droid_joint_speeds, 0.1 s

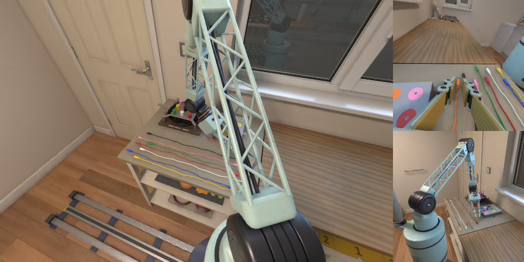R joints 19 53 117 -38 60 -8, 417 -327 846, -73 -32 -60, -41 91 1, 21. Torso joints 128. Base. Camera 49 166 1560, 60 -38 -71, -54 -84 0

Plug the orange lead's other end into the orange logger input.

[0.03, 0.10, 0.01, -0.07, -0.04, 0.05, 0.88, 0.000, 0.000, 0.000, 0.00]
